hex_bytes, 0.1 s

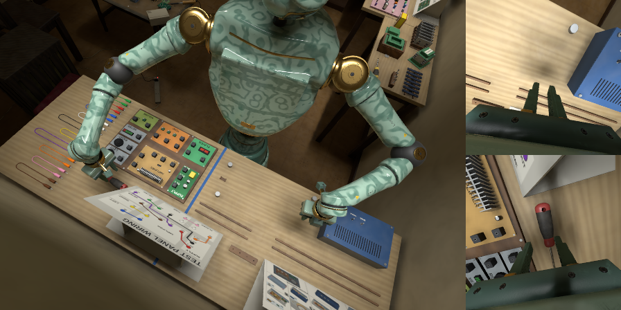R -404 972 373, 6 100 -3, -50 0 -87, 44. L 371 903 196, 0 100 0, 95 0 -31, 18. Base. Camera 1034, 9 89 44, 100 -10 0

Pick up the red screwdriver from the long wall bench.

7FE80A8107FF7FD812987800800800800800800D51800800800
